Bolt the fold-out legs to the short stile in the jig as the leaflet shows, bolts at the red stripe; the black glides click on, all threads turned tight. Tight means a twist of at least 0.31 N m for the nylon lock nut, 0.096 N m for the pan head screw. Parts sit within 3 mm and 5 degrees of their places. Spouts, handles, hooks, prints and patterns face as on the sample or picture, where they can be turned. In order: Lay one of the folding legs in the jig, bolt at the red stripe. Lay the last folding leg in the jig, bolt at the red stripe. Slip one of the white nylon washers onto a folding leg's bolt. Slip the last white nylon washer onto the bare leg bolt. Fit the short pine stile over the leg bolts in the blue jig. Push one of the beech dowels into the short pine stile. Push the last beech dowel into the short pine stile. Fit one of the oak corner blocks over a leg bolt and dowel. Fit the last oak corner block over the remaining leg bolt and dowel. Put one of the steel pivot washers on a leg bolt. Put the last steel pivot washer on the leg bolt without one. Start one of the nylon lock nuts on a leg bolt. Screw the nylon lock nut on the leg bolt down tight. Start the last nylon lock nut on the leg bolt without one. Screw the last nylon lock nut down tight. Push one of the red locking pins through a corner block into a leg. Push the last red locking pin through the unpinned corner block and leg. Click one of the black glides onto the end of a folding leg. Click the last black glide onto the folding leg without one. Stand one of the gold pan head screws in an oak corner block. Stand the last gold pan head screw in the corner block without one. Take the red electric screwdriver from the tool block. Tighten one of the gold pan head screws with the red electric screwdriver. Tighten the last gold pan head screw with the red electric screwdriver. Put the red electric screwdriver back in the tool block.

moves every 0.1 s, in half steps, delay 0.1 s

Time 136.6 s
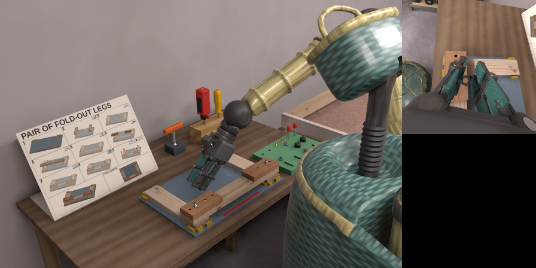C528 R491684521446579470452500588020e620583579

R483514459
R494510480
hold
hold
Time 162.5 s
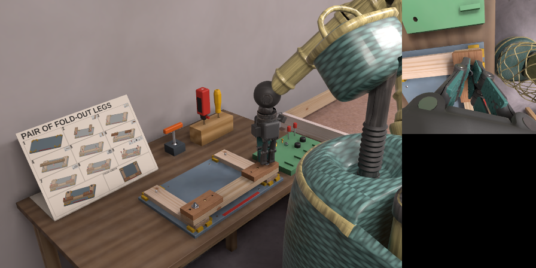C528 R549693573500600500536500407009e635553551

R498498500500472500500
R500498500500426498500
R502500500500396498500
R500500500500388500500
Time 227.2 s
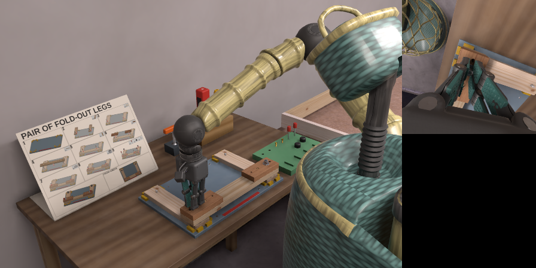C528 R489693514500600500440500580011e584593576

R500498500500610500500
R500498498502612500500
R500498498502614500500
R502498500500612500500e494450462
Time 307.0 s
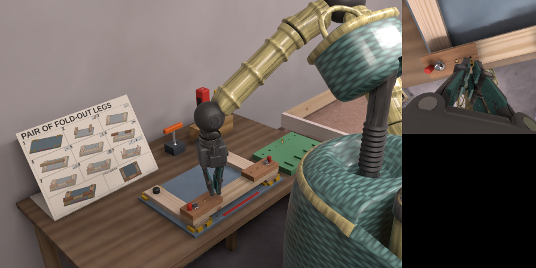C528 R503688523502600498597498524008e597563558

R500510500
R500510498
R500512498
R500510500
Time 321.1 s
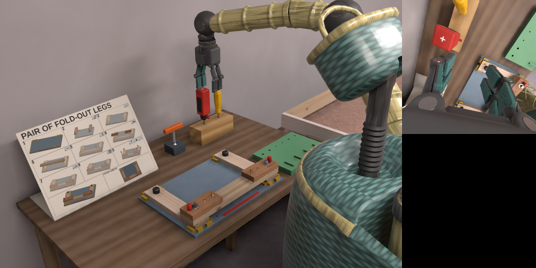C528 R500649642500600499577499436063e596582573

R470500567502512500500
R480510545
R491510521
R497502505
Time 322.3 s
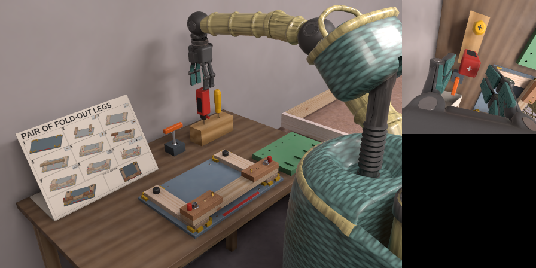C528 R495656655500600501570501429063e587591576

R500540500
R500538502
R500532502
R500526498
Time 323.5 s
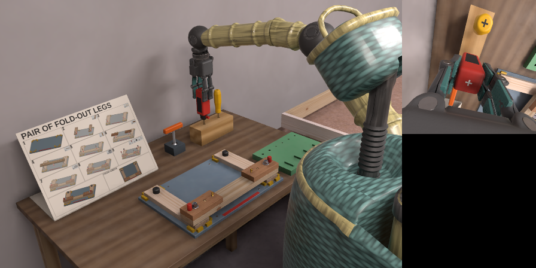C528 R495667655500600501570501429042e588594578

R500500498500500500490
R500500500500500500490
R500500500
hold
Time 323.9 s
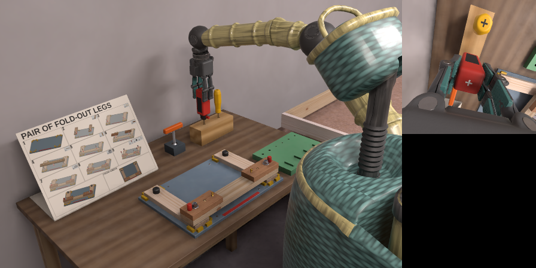C528 R495667655500600501570501429042e588594579

hold
hold
R500478500
R500458498
R498440498
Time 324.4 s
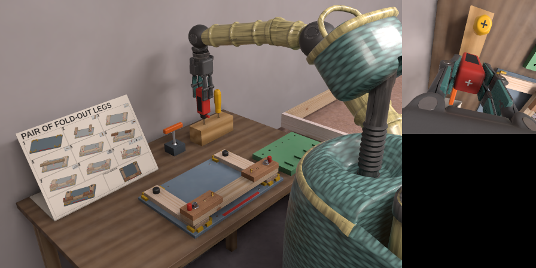C528 R495663655500600501570501429042e588593578

R499438496
R498436498
R501440494500498500500
R513446470500496500500
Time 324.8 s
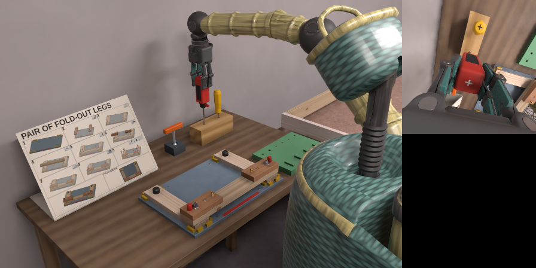C528 R495651655500600501570501429042e587590576

R524456440500492500500e552438479
R536464416500488500500e572426473
R540474405498484500500
R542484399498482500500
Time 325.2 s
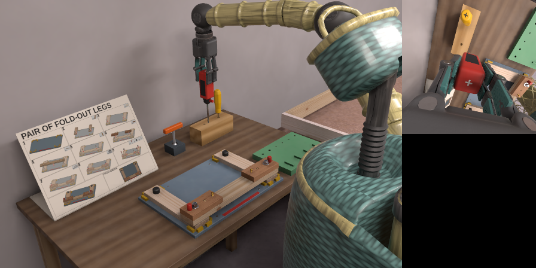C528 R501644639500600502576501435042e602576570

R542488399498484500500
R542488397498484500500
R542488397498482500500
R542490397498482500500
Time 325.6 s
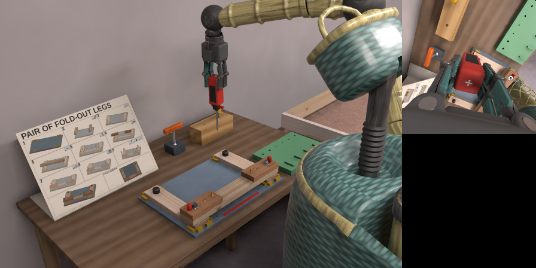C528 R510642617500600502584501445042e619565565

R542492397498484500500
R542492397496484499500
R542492399496484499500
R542496399498482500500
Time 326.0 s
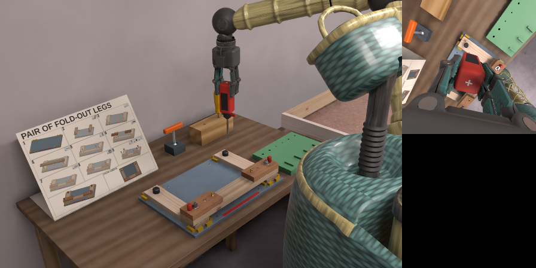C528 R520640596499600501590501456042e633559559

R542498397498482498500
R542498397498484498500
R540500398498484500500
R538504404498484500500
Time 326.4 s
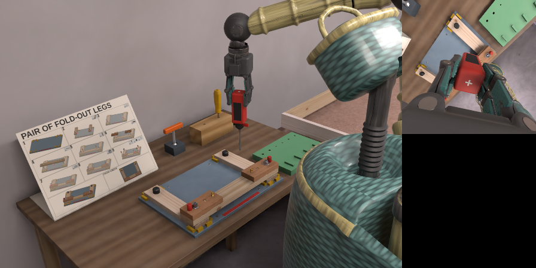C528 R529640574500600501595500468042e645555553

R536508412498486500500e544506496
R527514434e535522516
R518518459e520520519
R508514481e508510510
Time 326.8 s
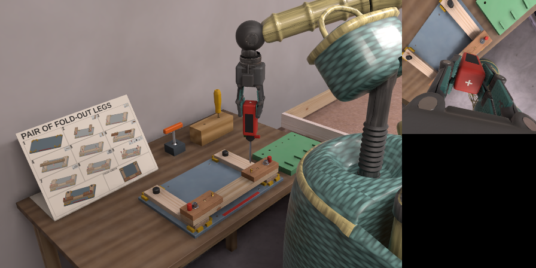C528 R535643560500600500596500473042e653557554

hold
hold
hold
R497504503
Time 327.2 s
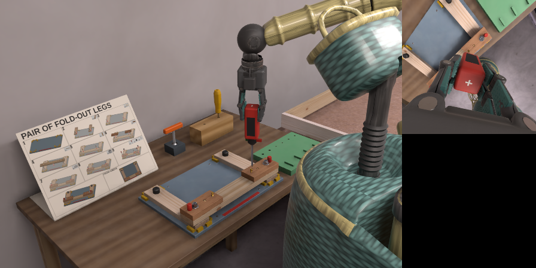C528 R535644559500600500596500473042e653558554

R495510505
R495510503
R498508502
R498510498
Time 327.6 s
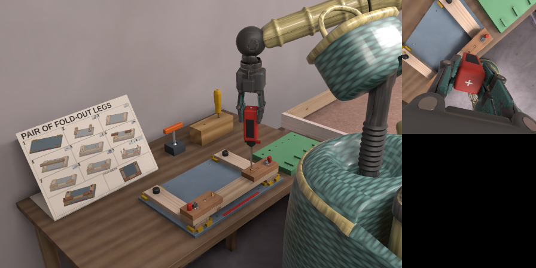C528 R535647560500600500596500473042e652558555

R498512498
R498512500
R500516500
hold
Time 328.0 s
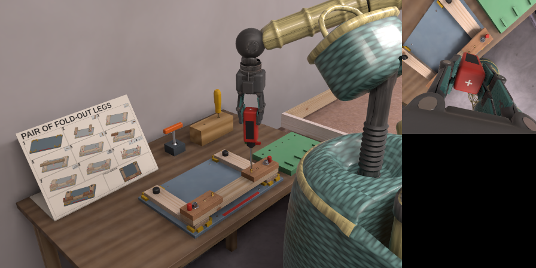C528 R535647560500600500596500473042e651558555

R500518502
hold
hold
R500516500
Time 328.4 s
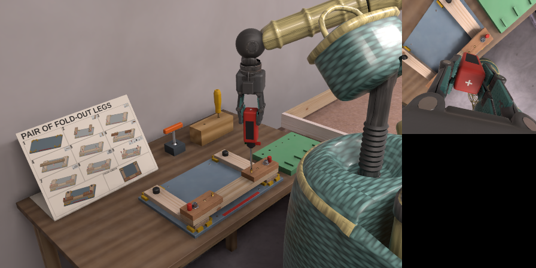C528 R534648560500600500596500473042e651558555

hold
R500516500
hold
hold
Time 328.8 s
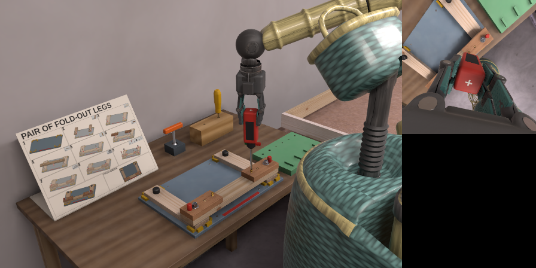C528 R535648560500600500596500474042e651558555

hold
hold
R500512500
hold
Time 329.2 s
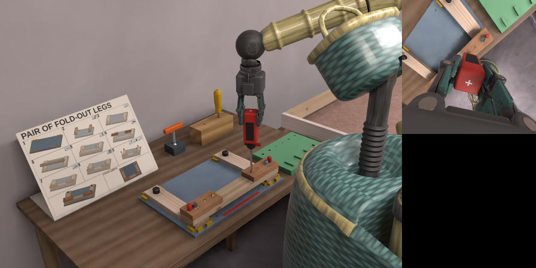C528 R535649560500600500596500474042e651558555

hold
R500510500
R500510500
hold
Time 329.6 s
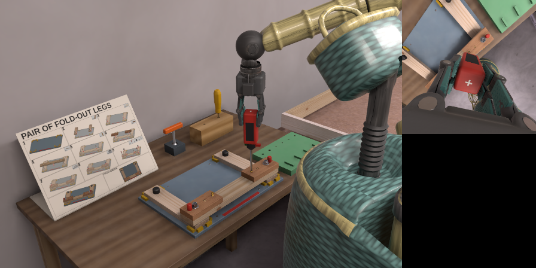C528 R535649560500600500596500474042e651558555

hold
hold
R500508500
R500508500
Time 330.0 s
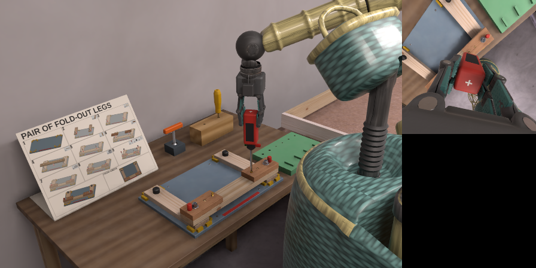C528 R535649560500600500596500474042e651558556

R500508500
hold
hold
hold
hold
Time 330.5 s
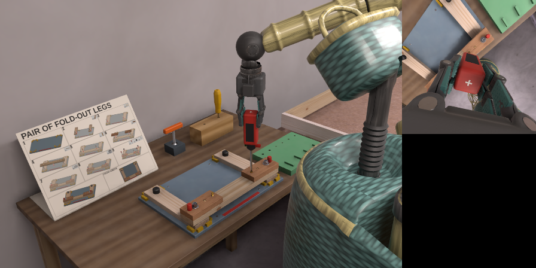C528 R535650560500600500597500474042e651559556

R500508500
hold
hold
hold
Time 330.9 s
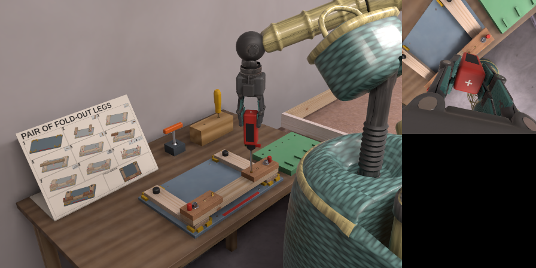C528 R535650560500600500597500476042e651559556

R500510500
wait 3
R500512500
hold
hold
R500504500500498500500
R500498500500494500500
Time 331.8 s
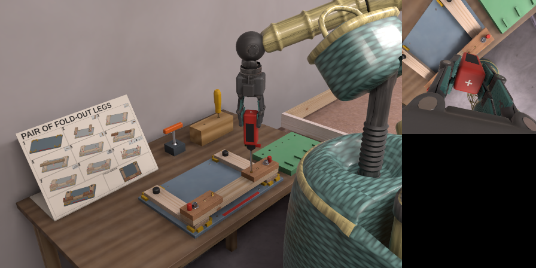C528 R535650560500600500597500475042e651559556

R500498500500494500500
hold
hold
R500484500500500500500
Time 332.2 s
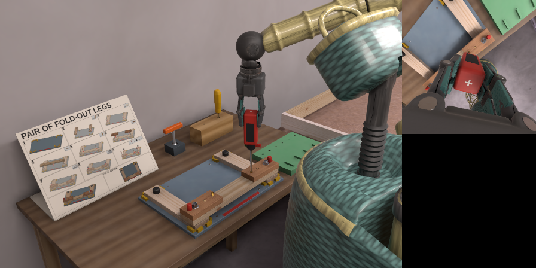C528 R535650560500600500598500478042e651559556

R497470497
R480458479500494500500
R460456458500488500500
R440466439500486500500
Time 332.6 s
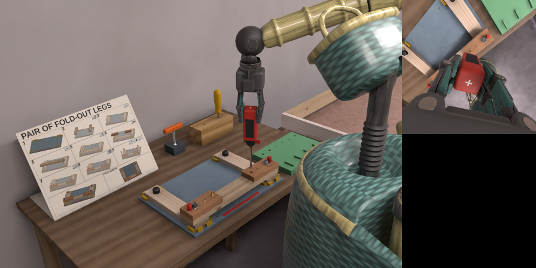C528 R532643557500600500598500481042e648557554

R427476426500484500500
R420486420500482500500
R420494420500482500500
R423502423500482502500e418490492
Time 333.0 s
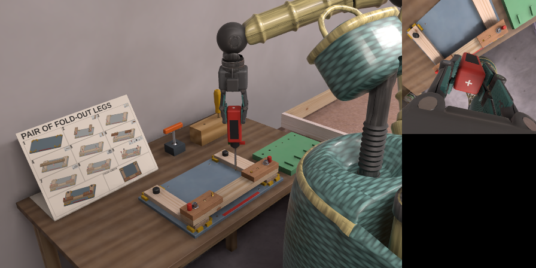C528 R517639542501600500600499494042e631551550

R430510431500484502500e424496493
R450520450500488502500
R470524469
R489516487
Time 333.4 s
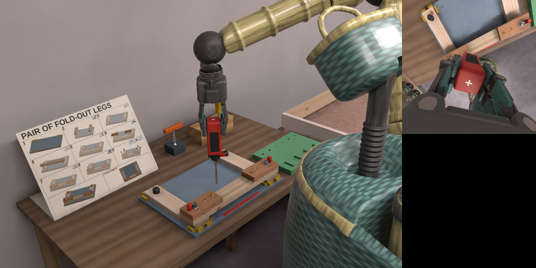C528 R504642528500600500600500504042e618550548

R498506498500498500500
hold
R500498498500500500500
R498498500
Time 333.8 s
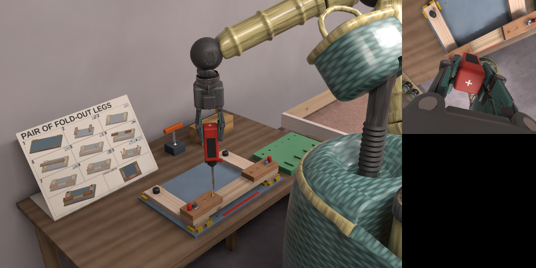C528 R503644527500600500600500505042e617550548

R498506502
R495514503
R495514503
R498510502
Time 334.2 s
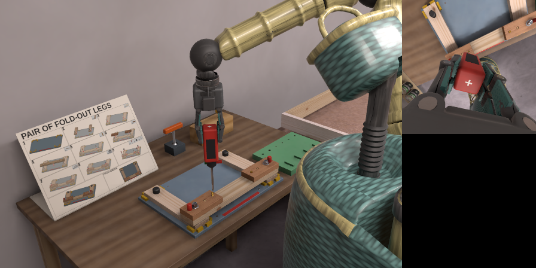C528 R502646528500600500600500505042e616551549

R500510498
R500514498
R500514500
R500518500
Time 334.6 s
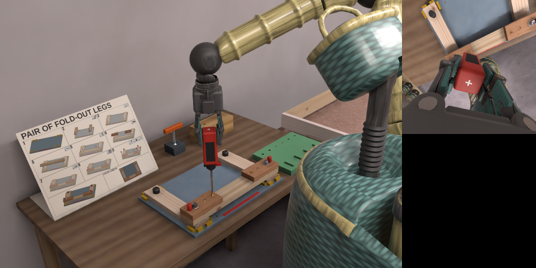C528 R502647528499600500600501505042e615551549

hold
R500518500
hold
R500518502
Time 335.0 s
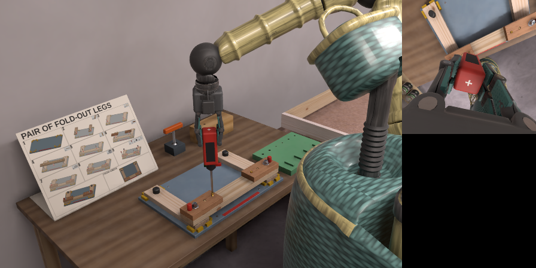C528 R502647528499600500600501505042e615551549

R500518502
R500518500
hold
hold
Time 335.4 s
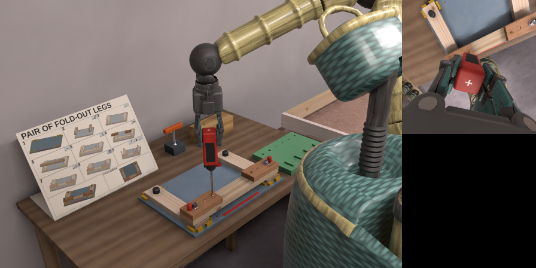C528 R502648528500600500600500505042e615551549

hold
hold
R500514500
R500514500
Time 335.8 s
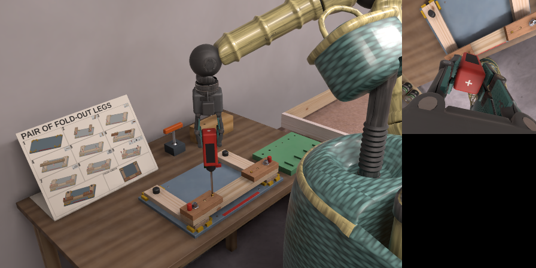C528 R502648528500600500600500505042e615552550

hold
hold
hold
hold
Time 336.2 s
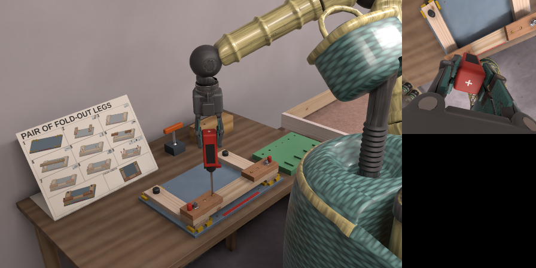C528 R502649528500600500600500505042e615552550

R500510500
R500510500
hold
hold
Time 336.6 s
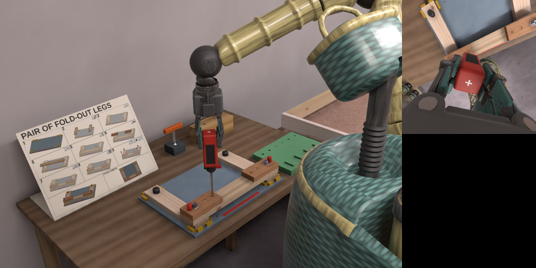C528 R502649528499600500600501505042e615552550

R500510500
hold
hold
hold
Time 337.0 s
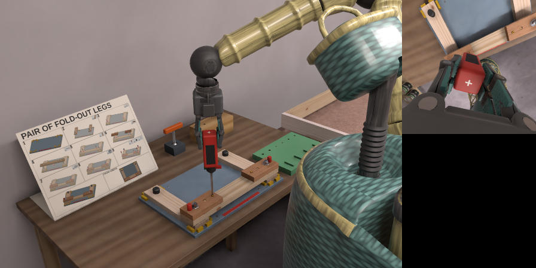C528 R502650528499600500600501505042e615552550

hold
hold
R500510500
hold
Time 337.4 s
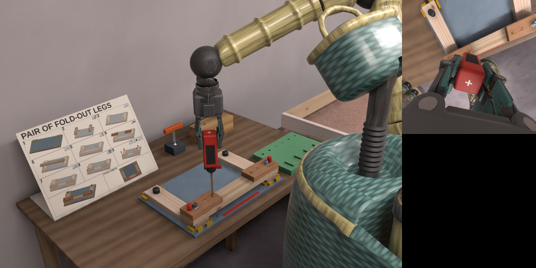C528 R502650528499600500600501506042e615552550

hold
hold
R500512500
hold
hold
hold
R500514502
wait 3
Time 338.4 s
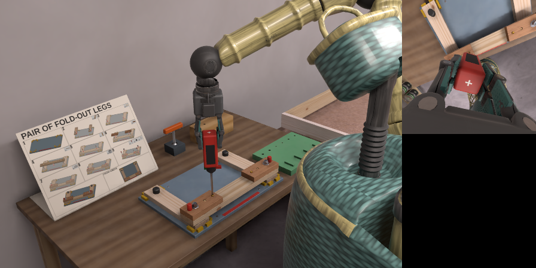C528 R502650528499600500600501506042e615552550

R500516500
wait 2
R500506500500498498500
R500498500500494498500
hold
R500496500500498500500
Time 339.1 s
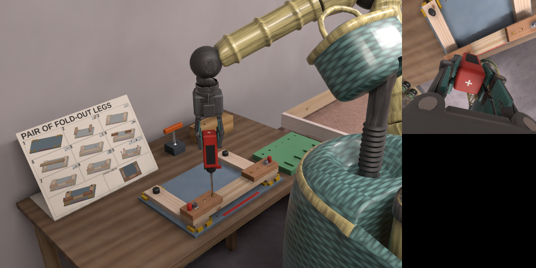C528 R502650528499600500600501508042e615552550

hold
hold
R500486500
R499472504
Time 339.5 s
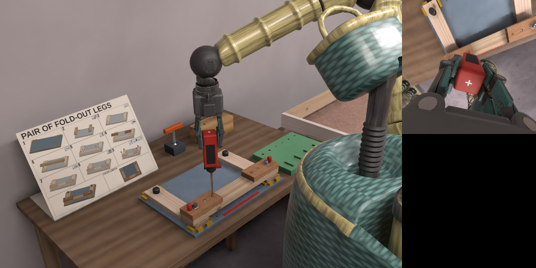C528 R502649528499600500600501509042e615552550

R499464531500506500500
R496466561500512500500
R496472587500516500500
R495480601500520500500
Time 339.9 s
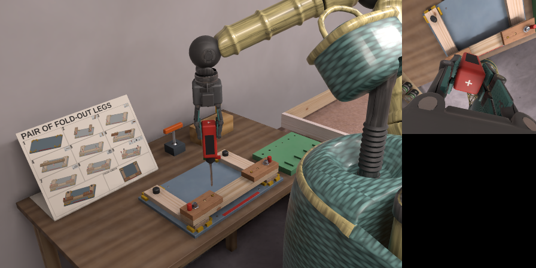C528 R502642537500600500600500503042e618553552

R494486605500522500500
R494488607500522500500
R494490607502522500500
R494490607502524500500
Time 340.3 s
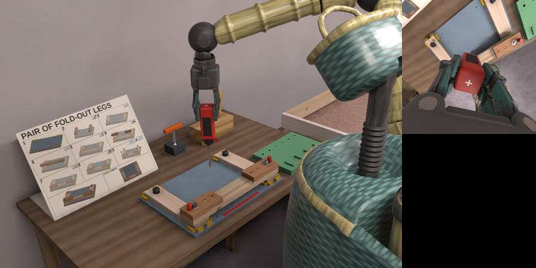C528 R500640560500600499599500487042e619557556

R494490609502524500500
R494492609502522500500
R494494609502522500500
R496494610502524500500
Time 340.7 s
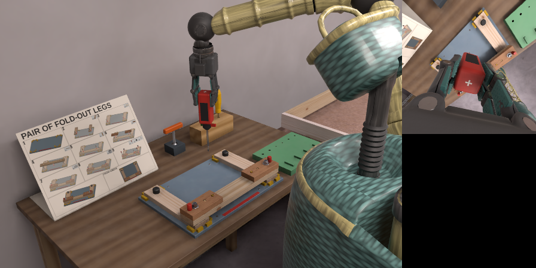C528 R499638583500600499596500471042e616561560

R494494607502524500500
R494494607502522500500
R492494607502522500500
R492496609502522500500
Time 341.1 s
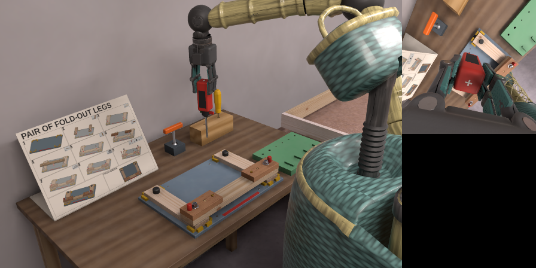C528 R498638607500600500589500455042e610567565

R494498607502522500500
R494498609502522500500
R494500609502522500500
R492502609502522500500
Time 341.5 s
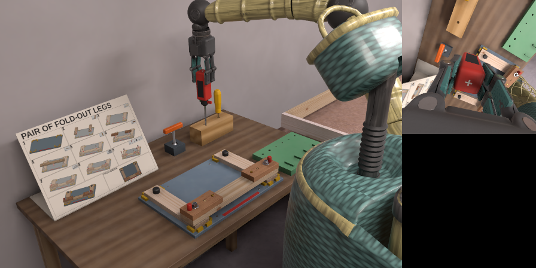C528 R497638630500600500580500441042e600575570

R491506603502522500500
R493510593502518500500
R495514569502510500500
R496516544
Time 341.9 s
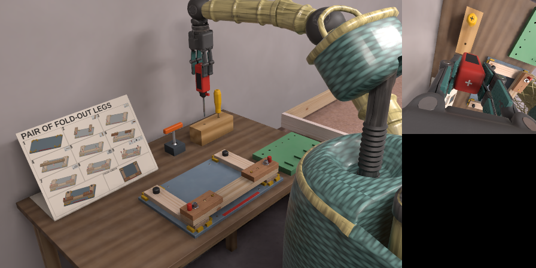C528 R495640651500600499571500430042e588587574

R498508518
R497500503
hold
hold
